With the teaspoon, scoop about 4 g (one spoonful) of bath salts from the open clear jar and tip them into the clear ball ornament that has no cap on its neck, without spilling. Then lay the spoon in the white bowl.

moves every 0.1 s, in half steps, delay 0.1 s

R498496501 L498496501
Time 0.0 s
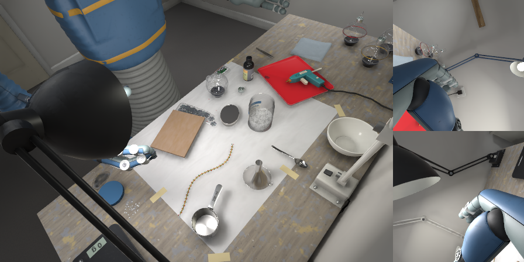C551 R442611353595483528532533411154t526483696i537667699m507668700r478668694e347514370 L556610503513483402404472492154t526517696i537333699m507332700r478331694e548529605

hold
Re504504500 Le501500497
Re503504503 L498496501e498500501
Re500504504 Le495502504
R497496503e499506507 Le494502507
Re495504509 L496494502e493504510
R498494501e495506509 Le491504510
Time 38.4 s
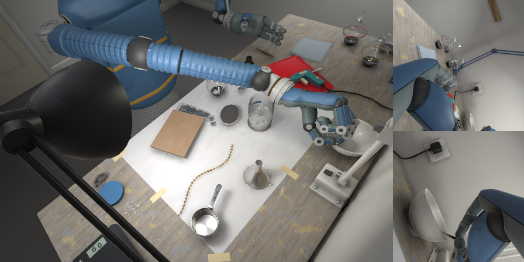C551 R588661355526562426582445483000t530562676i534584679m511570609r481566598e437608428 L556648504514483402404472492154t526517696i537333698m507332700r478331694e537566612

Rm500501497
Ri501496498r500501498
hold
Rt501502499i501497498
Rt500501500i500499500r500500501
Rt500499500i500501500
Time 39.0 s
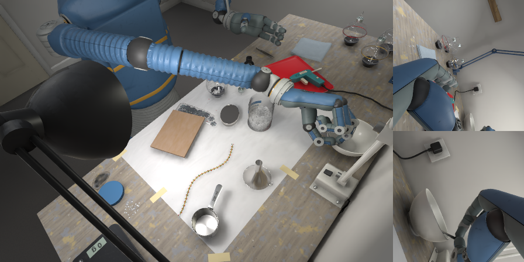C551 R588662355527561426581444483000t530562676i534584679m511571606r481568594e437608427 L556648504513483402404472492154t526517696i537333698m507332700r478331694e537566612

Rt499498500i499502500
Rt500496500i499504500
Rt500490500i498512500m500500503r500498505
Rt500482502i498518499m499502506r500498507
Rt499479505i497522503m499499510r500498508
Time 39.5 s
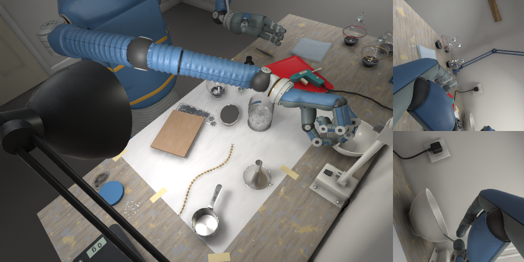C551 R588662355527561426581444483003t530554676i532594679m511571608r481566598e437608427 L556648504513483402404472492154t526517696i537333698m507332700r478331694e537566612

Rt499481514i495525518r500499506
Rt498484519i496514517m500498506r500499504
Rt498493512m500500504
Rt497491506i499502503r500500501
Rt499499501
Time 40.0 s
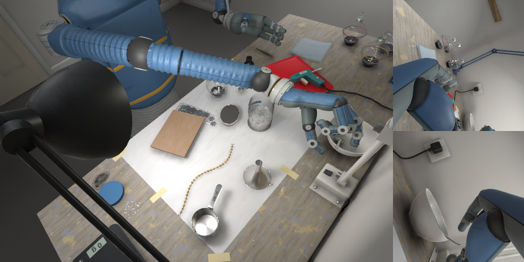C551 R588662355527561426581444483041t527528696i527620697m511570619r481564606e437608427 L556648504513483402404472492154t526517696i537333698m507332700r478331694e537566612

Rt500498500
Rt501502499
hold
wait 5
R491494504
R490488507
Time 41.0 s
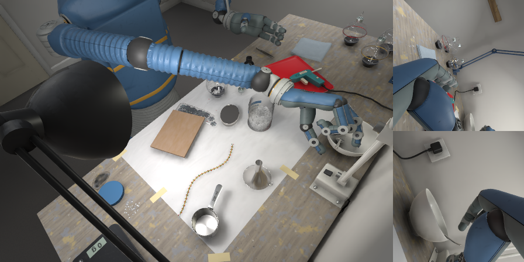C551 R588662355527561426581444483044t527527697i526623698m510570619r481565606e437608427 L556648504513483402404472492154t526517696i537333698m507332700r478331694e537566612

R490480511
R488470516e499494498
R487454521
R484434524
R477414523
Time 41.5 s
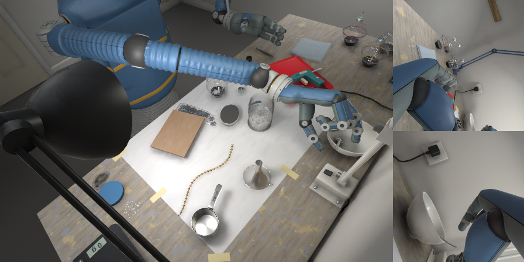C551 R588658357527561426581444483044t527527697i526623698m510570619r481565606e435603425 L556648504513483402404472492154t526517696i537333698m507332700r478331694e537566612

R467404523
R446404526e461410467
R422412527
R400426531
R383436532
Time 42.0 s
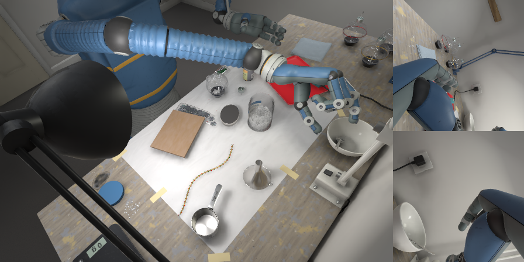C551 R580640362528560425580443484044t527527697i526623698m510570619r481565606e427583418 L556648504513482402404472492154t526517696i537333698m507332700r478331694e537566612

R375444533e419406455
R372448532
R379454529
R391458526
R415468520
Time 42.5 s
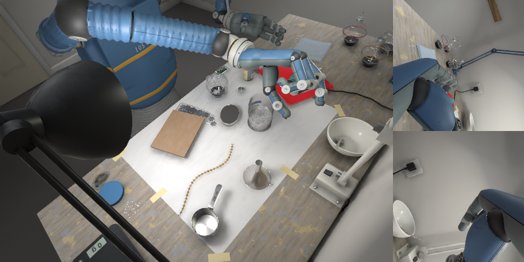C551 R556628370530560426580442486044t527527697i526623698m510570619r481565606e408561407 L556648504513482402404472492154t526517696i537333698m507332700r478331694e537566612

R440478513
R467488505
hold
hold
R496496500
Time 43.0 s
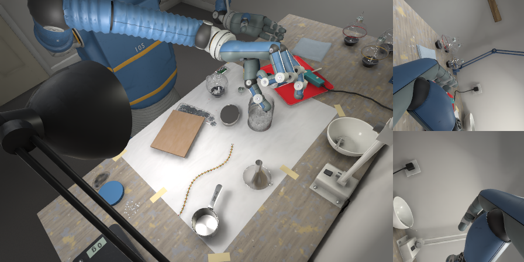C551 R544624373528561426581443484044t527527697i526623698m510570619r481565606e399553405 L556648504513483402404472492154t526517696i537333698m507332700r478331694e537566612

hold
hold
hold
hold
hold
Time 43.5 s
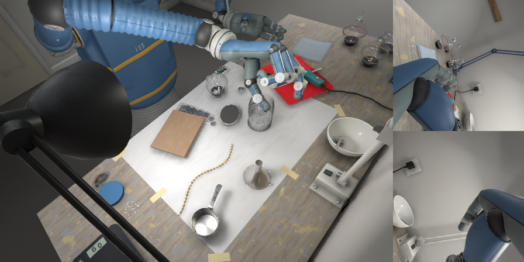C551 R544624373527561426581444483044t527527697i526623698m510570619r481565606e400553406 L556648504513483402404472492154t526517696i537333698m507332700r478331694e537566612

hold
hold
hold
hold
hold
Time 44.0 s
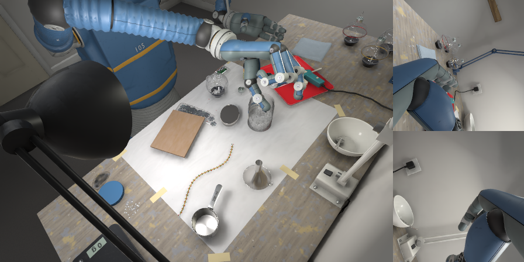C551 R544624373527561426581444483044t527527697i526623698m510570619r481565606e400553406 L556648504513483402404472492154t526517696i537333698m507332700r478331694e537566612

done
